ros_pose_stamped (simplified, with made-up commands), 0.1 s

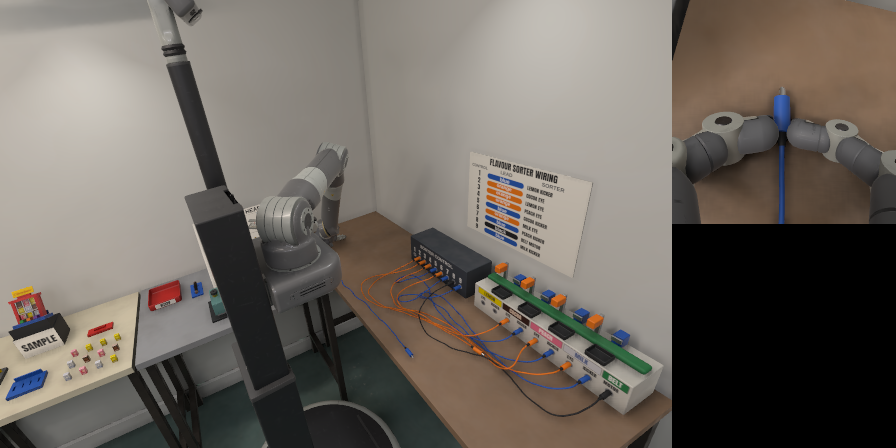R 397 663 11, 12 73 -67, 99 -2 17, 5, tips 0 -16 158, 30 110 169, 0 12 160, -30 114 166. Base. Camera -148 -779 882, 36 82 -45, 88 -46 -14
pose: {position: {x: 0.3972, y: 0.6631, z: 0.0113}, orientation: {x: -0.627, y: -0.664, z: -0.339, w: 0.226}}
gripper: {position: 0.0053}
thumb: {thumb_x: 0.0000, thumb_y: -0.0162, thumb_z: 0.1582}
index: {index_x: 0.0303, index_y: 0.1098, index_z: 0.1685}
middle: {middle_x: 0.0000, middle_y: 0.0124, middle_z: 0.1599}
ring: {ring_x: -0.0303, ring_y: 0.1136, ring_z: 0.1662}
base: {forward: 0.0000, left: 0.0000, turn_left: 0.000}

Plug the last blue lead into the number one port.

pose: {position: {x: 0.3962, y: 0.6635, z: 0.0210}, orientation: {x: -0.628, y: -0.664, z: -0.337, w: 0.229}}
gripper: {position: 0.0000}
thumb: {thumb_x: 0.0000, thumb_y: -0.0093, thumb_z: 0.1541}
index: {index_x: 0.0303, index_y: 0.1018, index_z: 0.1735}
middle: {middle_x: 0.0000, middle_y: 0.0014, middle_z: 0.1539}
ring: {ring_x: -0.0303, ring_y: 0.1056, ring_z: 0.1712}
